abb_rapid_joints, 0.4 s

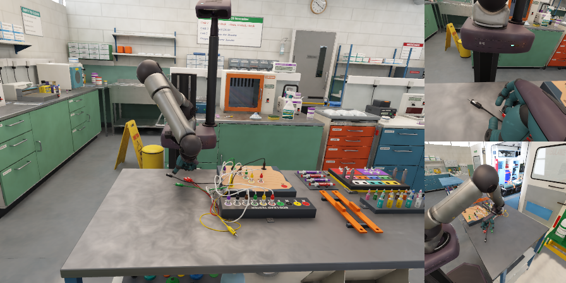R joints 25 56 44 96 -26 92 -114, 371 -9 51, -24 -44 -87, -91 41 4, 12, tips 17 28 107, 18 66 107, 6 44 74, -10 40 66, -22 39 60. Torso joints 700. Base. Camera 1384 43 506, -95 9 -30, 7 100 5
MoveAbsJ [25.3,56.1,43.5,95.9,-26.0,91.8,-114.5], vmax, fine, tool0;
g_MoveTo 12.1;
Set_thumb [16.7,27.6,106.6];
Set_index [17.6,65.7,107.5];
Set_middle [6.4,43.7,74.5];
Set_ring [-9.8,40.3,66.2];
Set_little [-21.5,38.8,59.5];
Set_torso [699.8];
Set_base [0.0,0.0,0.0];

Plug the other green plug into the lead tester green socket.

MoveAbsJ [14.0,63.4,42.3,84.0,-30.5,98.0,-115.7], vmax, fine, tool0;
g_MoveTo 11.8;
Set_thumb [16.5,27.1,107.0];
Set_index [17.6,65.8,107.4];
Set_middle [5.8,43.1,75.1];
Set_little [-21.3,38.7,59.6];
Set_base [0.0,-0.1,0.0];
